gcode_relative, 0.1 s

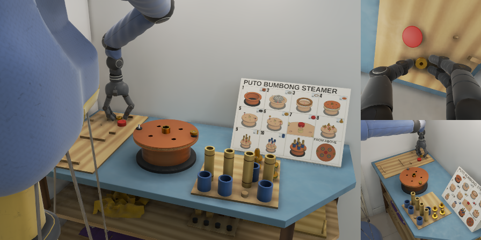R 915 -6 30, 0 -1 -100, -9 100 -1, 35, tips 0 -29 176, 15 28 178, -15 28 178. Base. Camera -616 -450 696, 91 9 -40, 10 -100 0

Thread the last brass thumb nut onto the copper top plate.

G91 G1 X0.0 Y0.0 Z0.0 A0.0 B0.0 C0.0 S27.2
M100 (thumb) 0.0 1.7 0.0
M100 (middle) 0.0 -1.2 0.1
